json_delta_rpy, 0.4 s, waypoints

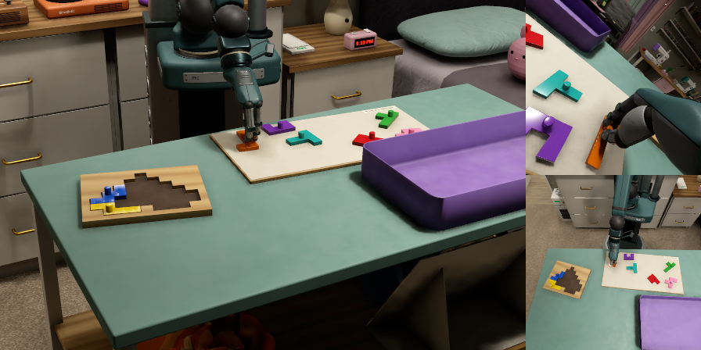R 542 39 34, 0 0 -100, 100 5 0, 6, tips 16 35 125, 24 54 126, 7 56 126. Camera 2045 -248 712, -87 18 -45, 20 98 1

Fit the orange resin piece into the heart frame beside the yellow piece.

{"arm": {"position": {"x": -0.1, "y": 0.1, "z": 4.3}, "rotation": {"roll": 0.2, "pitch": 0.0, "yaw": 0.1}, "grip": 0.00, "thumb": {"thumb_x": 0.0, "thumb_y": 6.4, "thumb_z": -2.0}, "index": {"index_x": -0.4, "index_y": -1.9, "index_z": -1.9}, "middle": {"middle_x": -0.9, "middle_y": -3.6, "middle_z": -2.3}}}
